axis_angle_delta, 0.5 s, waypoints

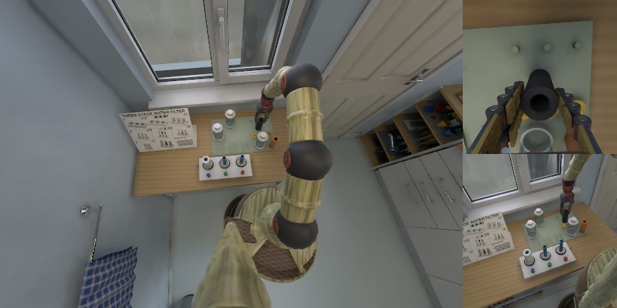R 685 123 111, 0 0 -100, 28 -96 0, 46. Camera 37 205 1062, 35 7 -93, 20 -98 0

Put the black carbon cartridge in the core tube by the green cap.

position: -0.9 0.5 2.8; rotation: -0.83 0.54 -0.14 0.1; gripper: 3.7
